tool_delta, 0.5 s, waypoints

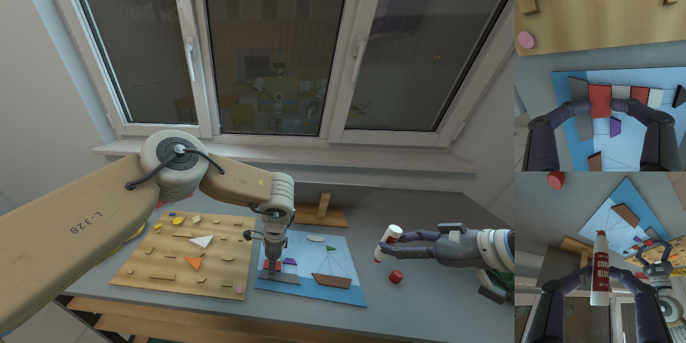R 311 351 254, -34 72 61, -88 -1 -48, 19, tips 0 -18 146, 0 18 146. L 46 530 303, 0 100 0, 16 0 99, 24, tips 0 21 130, 0 -20 130. Base. Head 14 31. Camera 544, 0 52 85, 100 0 0

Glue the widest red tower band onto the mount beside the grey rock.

R500500500500499501484t500521491i500468483 L500500502500500498507t500504500i500497500 B500500500
